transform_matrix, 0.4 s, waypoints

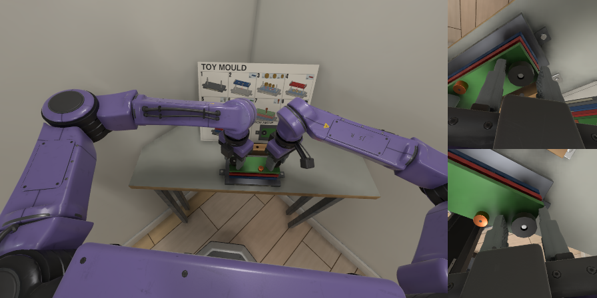R 430 -133 911, -1 -1 -100, 64 -77 0, 42. L 423 5 912, 0 -1 -100, 62 78 0, 42. Base. Camera 121 8 1422, 56 6 -83, 11 -99 0
right matrix: 0.767 0.641 -0.011 0.430 0.641 -0.768 -0.007 -0.133 -0.013 -0.002 -1.000 0.911; gripper: 0.042
left matrix: -0.784 0.621 0.000 0.423 0.621 0.784 -0.006 0.005 -0.003 -0.005 -1.000 0.912; gripper: 0.042
base: 0.000 0.000 0.000

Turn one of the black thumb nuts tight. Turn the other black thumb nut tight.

right matrix: 0.105 0.994 -0.003 0.430 0.994 -0.105 -0.011 -0.133 -0.011 -0.002 -1.000 0.912
left matrix: -1.000 0.024 0.001 0.422 0.024 1.000 -0.003 0.005 -0.002 -0.003 -1.000 0.912
base: 0.000 0.000 -0.001
